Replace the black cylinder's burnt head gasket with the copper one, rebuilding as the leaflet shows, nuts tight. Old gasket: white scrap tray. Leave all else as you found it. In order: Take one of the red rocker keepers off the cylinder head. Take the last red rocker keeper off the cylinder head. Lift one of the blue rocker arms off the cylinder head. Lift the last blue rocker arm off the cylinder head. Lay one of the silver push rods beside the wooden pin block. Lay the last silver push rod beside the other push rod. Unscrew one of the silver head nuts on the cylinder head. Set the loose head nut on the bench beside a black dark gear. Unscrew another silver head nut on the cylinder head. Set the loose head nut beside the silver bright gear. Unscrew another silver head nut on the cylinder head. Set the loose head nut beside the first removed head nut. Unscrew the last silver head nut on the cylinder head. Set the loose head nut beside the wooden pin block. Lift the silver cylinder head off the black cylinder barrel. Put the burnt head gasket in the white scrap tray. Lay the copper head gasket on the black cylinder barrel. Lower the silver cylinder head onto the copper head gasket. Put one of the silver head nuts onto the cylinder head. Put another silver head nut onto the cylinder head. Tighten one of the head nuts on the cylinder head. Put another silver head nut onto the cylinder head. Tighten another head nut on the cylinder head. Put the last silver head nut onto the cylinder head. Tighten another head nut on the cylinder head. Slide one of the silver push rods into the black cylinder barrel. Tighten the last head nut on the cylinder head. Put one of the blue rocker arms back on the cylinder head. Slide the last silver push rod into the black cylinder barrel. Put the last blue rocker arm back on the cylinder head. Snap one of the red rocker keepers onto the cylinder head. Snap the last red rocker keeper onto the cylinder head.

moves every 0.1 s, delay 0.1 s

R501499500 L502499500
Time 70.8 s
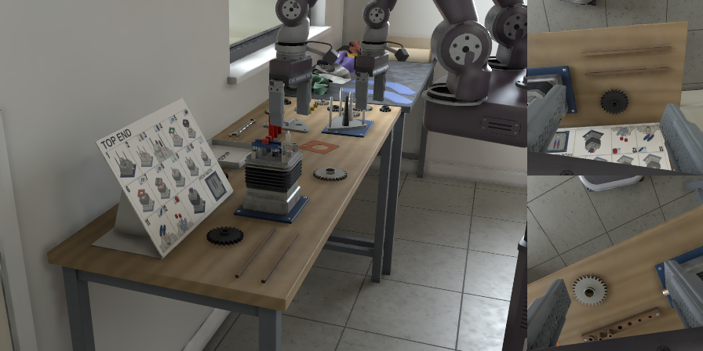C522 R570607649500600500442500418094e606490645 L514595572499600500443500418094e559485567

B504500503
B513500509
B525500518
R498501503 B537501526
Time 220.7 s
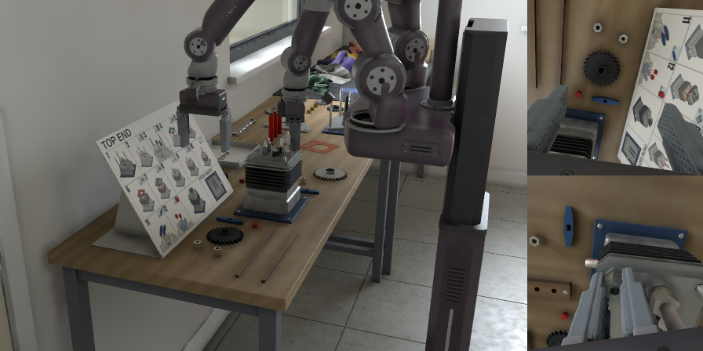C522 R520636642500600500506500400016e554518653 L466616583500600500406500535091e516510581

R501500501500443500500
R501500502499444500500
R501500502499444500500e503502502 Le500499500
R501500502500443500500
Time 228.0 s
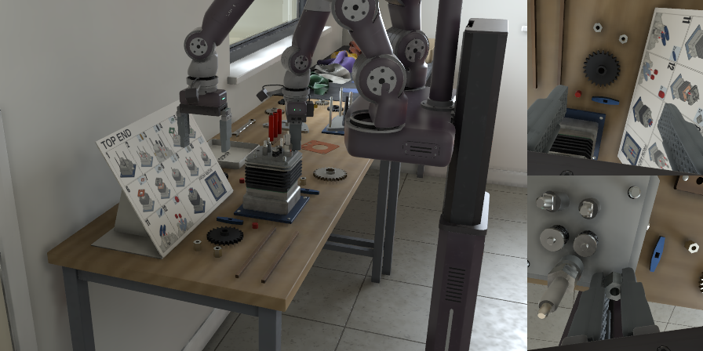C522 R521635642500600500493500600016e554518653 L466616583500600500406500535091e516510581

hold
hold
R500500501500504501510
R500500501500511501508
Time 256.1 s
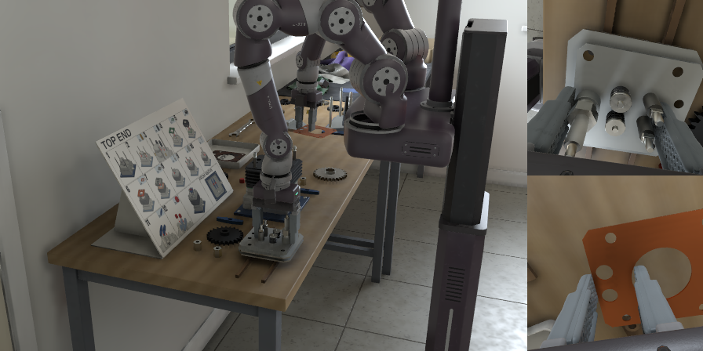C522 R536655751499600502582501443038e559541719 L507667571500600500406500535077e497541569

R486480451499497499500
R486481452
R486481452498497500500
R485482451498497500500
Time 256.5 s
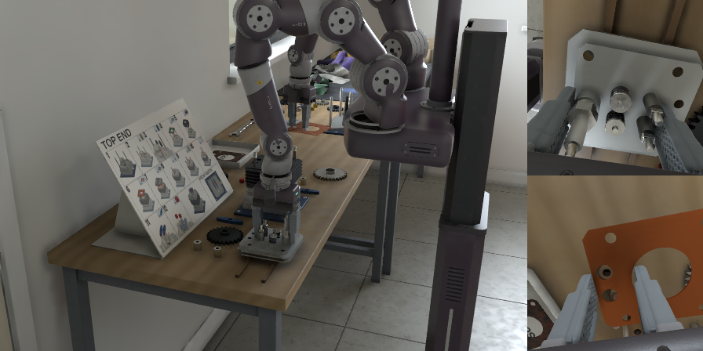C522 R529647730500600502584501445038e555531706 L507667571500600500406500535077e497541569

R485483451499497500500
R486483451499497500500
R486483451499497500500
R485484451499497500500
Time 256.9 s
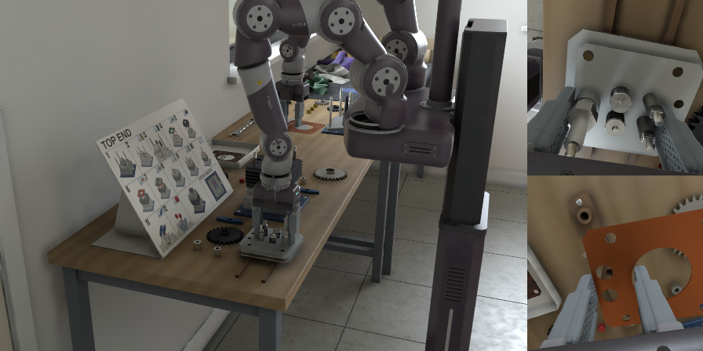C522 R522639709500600501586501449038e553523692 L507667571500600500406500535077e497541569

R485485451499496500500
R485487451498496500500
R485488450498497500500
R485490450499497500500
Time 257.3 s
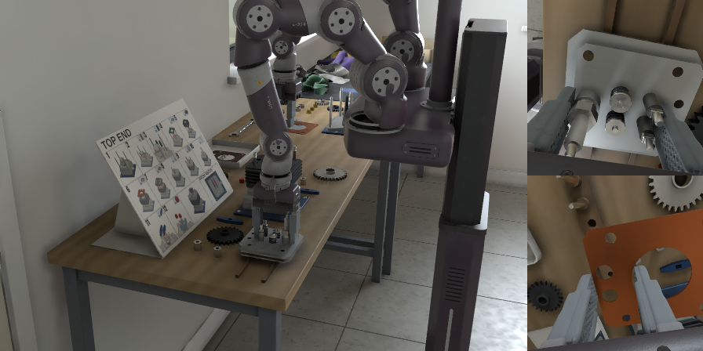C522 R514634688500600501589501454038e552519679 L507667571500600500406500535077e497541569

R485491450499497500500
R485493450499497500500
R485495449499497500500
R486495449499497500500
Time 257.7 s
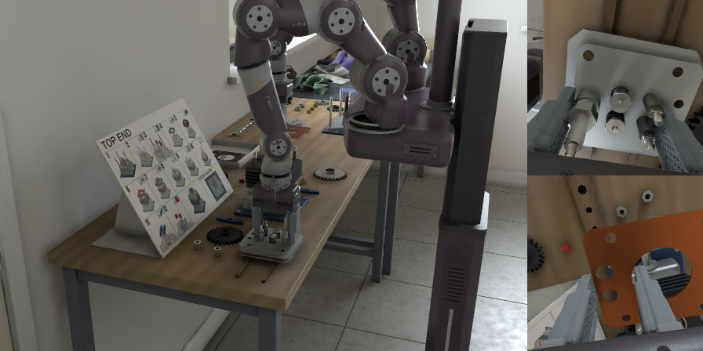C522 R506630666500600501591500458038e550518667 L506667571500600500406500535077e497541569

R486496449499497500500
R485497451498496500500
R488498458498496500500
R491499468499496500500
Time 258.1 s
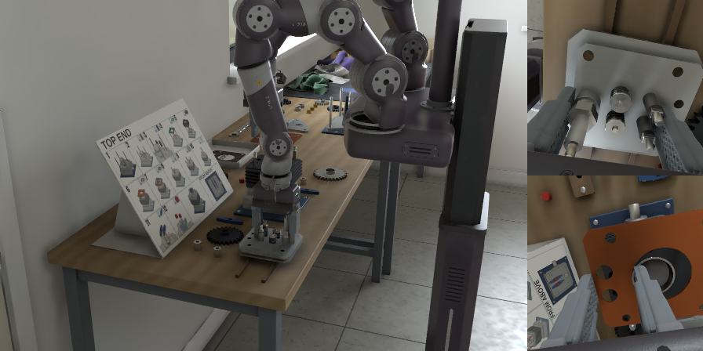C522 R499629645500600501593500462038e546521656 L506667571500600500406500535077e497541569

R496499482
hold
hold
R501499501
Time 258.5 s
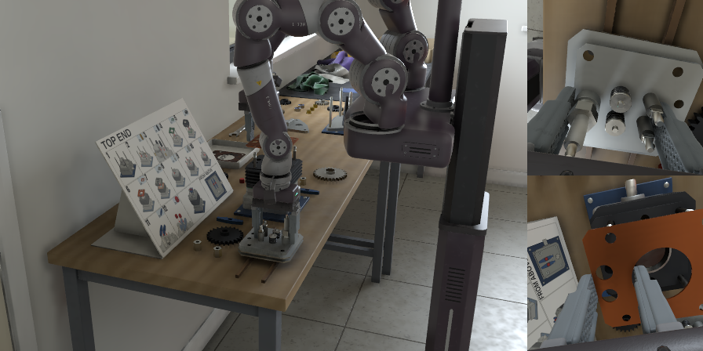C522 R497629639500600500594500465038e544523652 L506667571500600500406500535077e497540569

R501500501
R501506502
R501512502
R501511502
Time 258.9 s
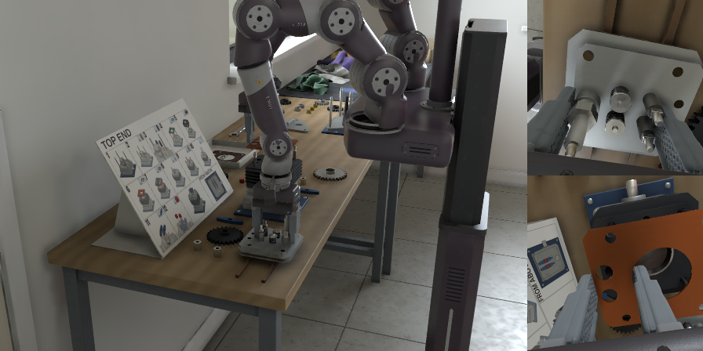C522 R497631639500600500594500465038e543523652 L507667571500600500406500535077e497541569

R502508502
R502504501
hold
hold
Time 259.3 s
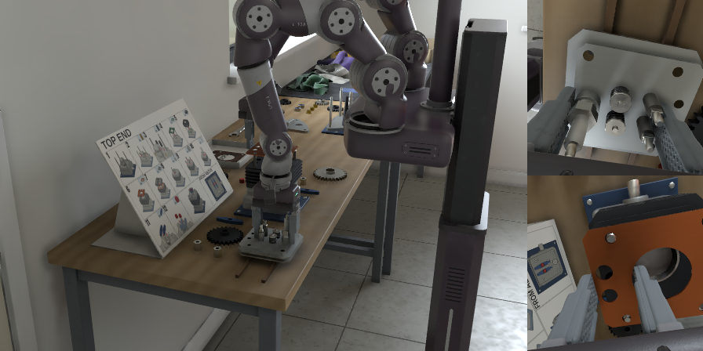C522 R497635639500600500594500465038e542526652 L506667571500600500406500535077e497541569

hold
hold
R502498501
hold
hold
R502499501
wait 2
R502506501
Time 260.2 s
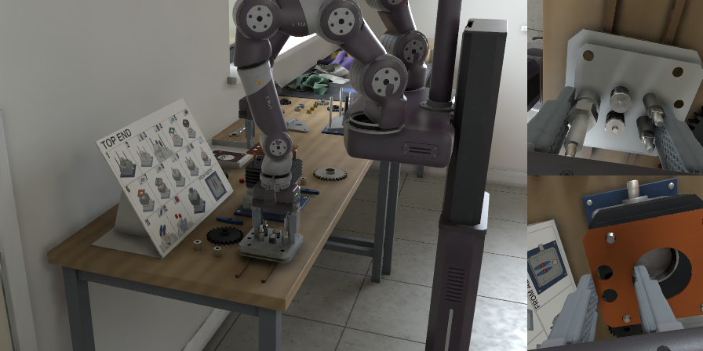C522 R497635639500600500594500465038e542526652 L506667571500600500406500535077e497541569

R502514501
R501516501
R501516501
R501520501
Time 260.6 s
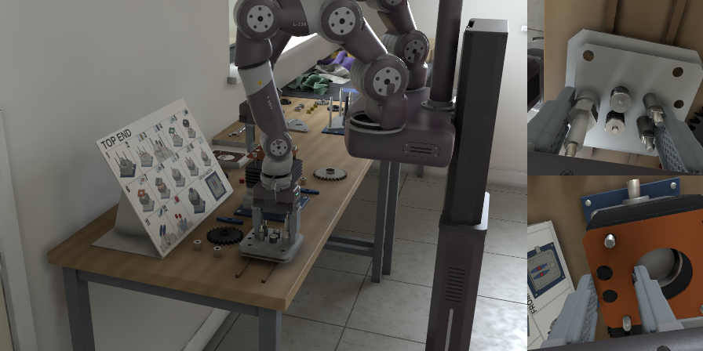C522 R497637639500600500594500465038e540527651 L507667571500600500406500535077e497541569

R501522501
R501521501
hold
hold
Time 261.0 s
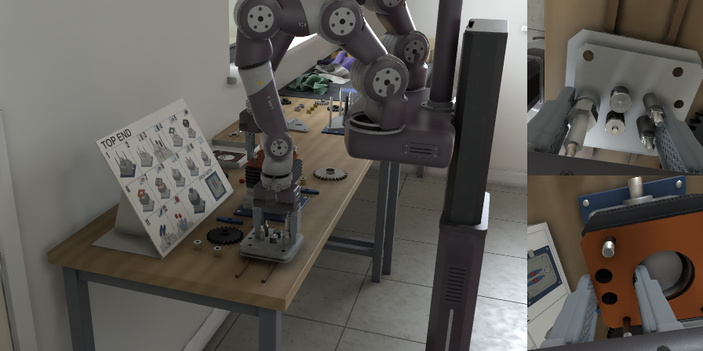C522 R497644639500600500594500465039e538531651 L507667571500600500406500535077e497541569

hold
R503499501500500501510 L502489501
R502499501500500501508 L501481501
L500474502
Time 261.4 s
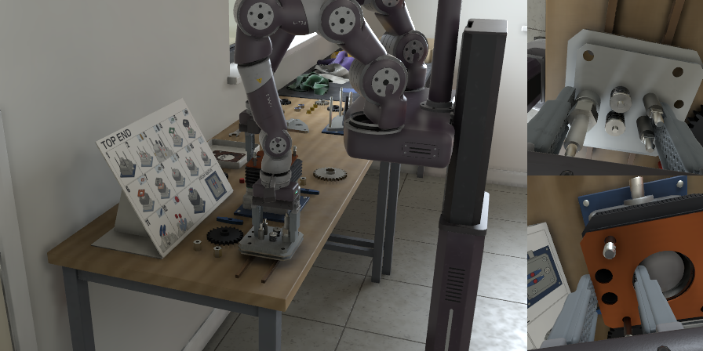C522 R497644639500600500594500465038e538531651 L506665571501600500406501535077e497539569

R502497501 L500469504
R502486501 L499460506
R502472502 L497452509
R503466505 L495450515
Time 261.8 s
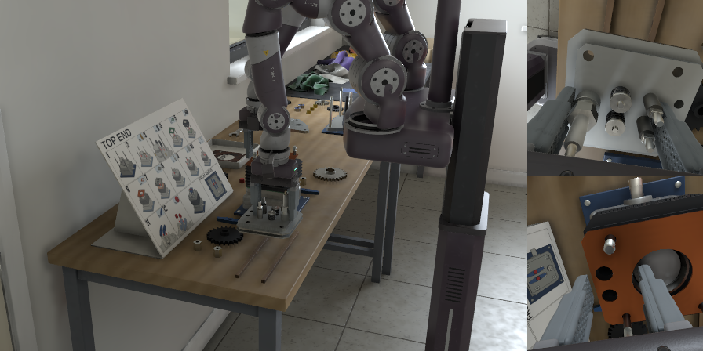C522 R497640639500600500594501465046e540529651 L506650572501600500406501535077e505526572

R505466511 L494453522
R508472525 L493459529
R512480539500500499480 L493463536
R514487547 L497467541
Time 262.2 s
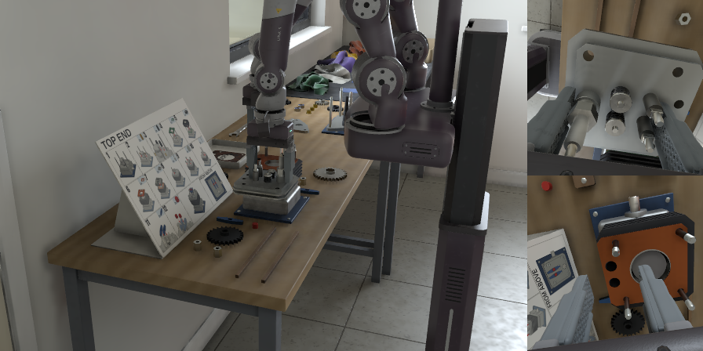C522 R500627647499600500594501465031e546520656 L503632583501600500406501535077e521509581

R516492549 L501471544
R518496549 L506477545
R518498548 L508482547
R519499548 L509488549
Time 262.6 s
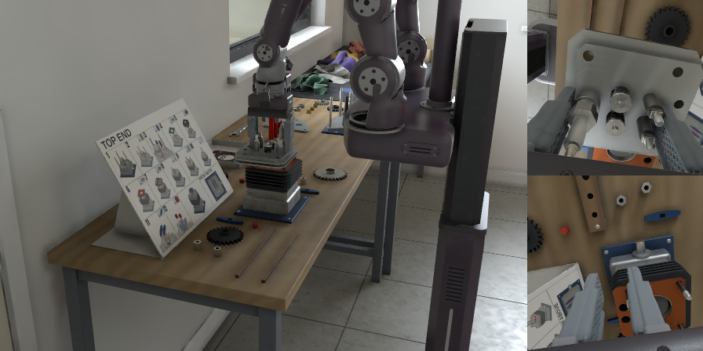C522 R507624668500600499594500465026e553514666 L505621602501600500406501535077e533502589

R519499547 L508494550
R517498540 L507500550500500501500
R513498530 L506505548
R508499516 L505510539
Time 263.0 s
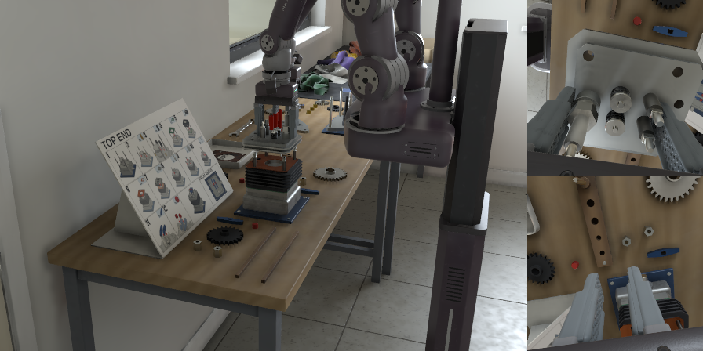C522 R514623686500600499594500465026e557512675 L508621624501600499406501535077e535503599

L504512527
L502507514
hold
hold
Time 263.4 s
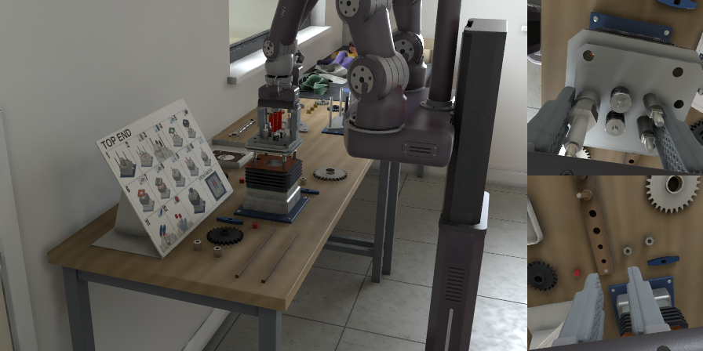C522 R516623689500600500594500465026e558512677 L510626634501600499406501535077e533508609

hold
R501499500
hold
hold
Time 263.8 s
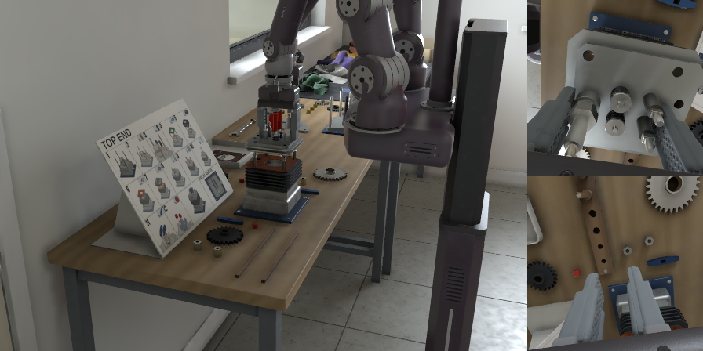C522 R516623689500600500594500465026e558512676 L510625634501600500406501535077e533508609

R500499499 L500497500
hold
L501496500
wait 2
R501508497500491500500 L501500500501500500500
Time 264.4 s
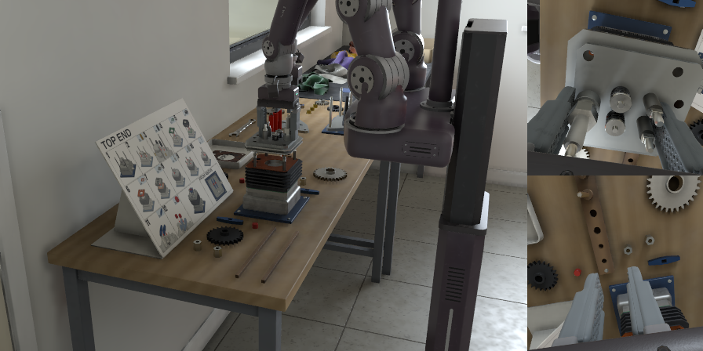C522 R515623689500600500594500465026e558512676 L509625634501600500406501535077e533508609

R501518494500480501500 L501502500
R501530490500472501500 L500503500
R501538486500468500500 L500502499
R503542484500464500500
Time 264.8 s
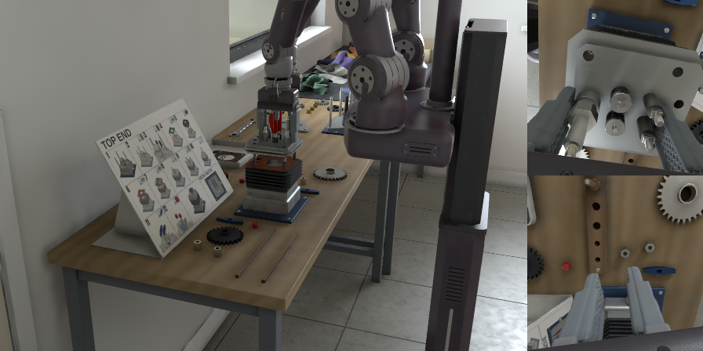C522 R515631686500600500600500490026e554516677 L509627634501600501406501535077e532509610

R505543484500463501500 L502497499
R507543485500464501500e482532495 Le502498500
R507541488500468501500
R505534493500477501500
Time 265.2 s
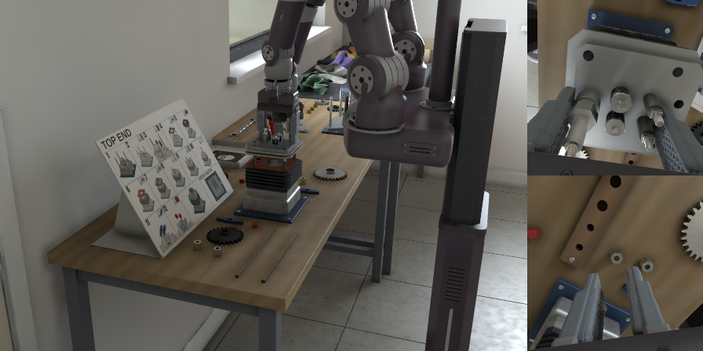C522 R516650680501600500590499543026e543529675 L510628634501600500406501535077e531509610

R503526496500487501500
R502514498500494501500
hold
R501499500
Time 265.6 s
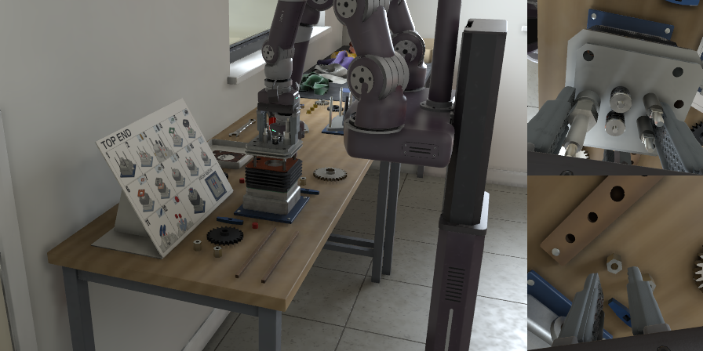C522 R517662678500600500577500563026e538538674 L509628634501600500406501535077e531509610

hold
hold
hold
R501510499500503500500 L500504500
